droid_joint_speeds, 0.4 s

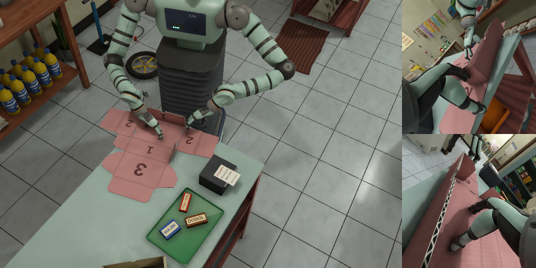R joints 42 23 -31 89 75 -81 2, 514 -45 812, 1 2 -100, 46 89 2, 81, tips 14 -10 103, 18 87 105, 3 85 103. L joints 39 61 -50 117 65 -42 27, 453 135 844, 9 -22 -97, -68 70 -22, 69, tips 13 2 104, 18 -78 106, 4 -80 105. Torso joints 237. Base. Camera 1463 382 2180, -58 -13 -80, -23 97 2

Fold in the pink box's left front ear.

[0.00, 0.00, 0.00, 0.01, 0.00, 0.00, 0.01, 0.00, 0.000, 0.000, 0.000, 0.000, 0.000, 0.000, 0.000, 0.000, 0.000, 0.15, -0.30, -0.05, 0.11, -0.19, -0.67, 0.73, 0.12, 0.000, 0.000, 0.000, 0.000, 0.000, 0.000, 0.000, 0.002, 0.000, 0.000, 0.000, 0.000, 0.000]
